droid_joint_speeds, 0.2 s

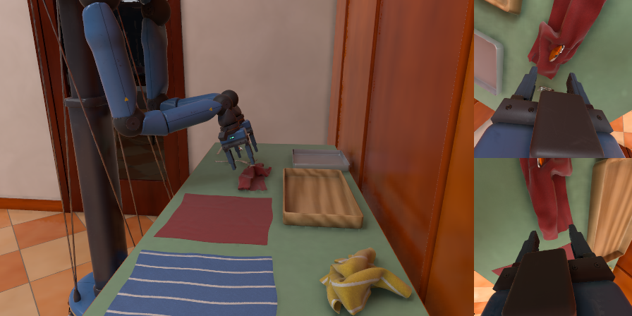R joints -36 2 99 -11 -86 -55, 448 3 85, 32 0 -95, 95 1 32, 62. L joints -11 -9 111 -4 -83 -67, 446 161 85, 33 1 -95, -92 -22 -32, 61. Torso joints 728. Base. Camera 597 -1183 468, -14 95 -29, 99 14 -1

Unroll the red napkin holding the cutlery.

[0.14, 0.12, -0.13, 0.14, -0.08, -0.14, 0.34, 0.07, 0.20, -0.18, 0.04, -0.16, 0.46, 0.35, 0.000, 0.000, 0.000, 0.00]
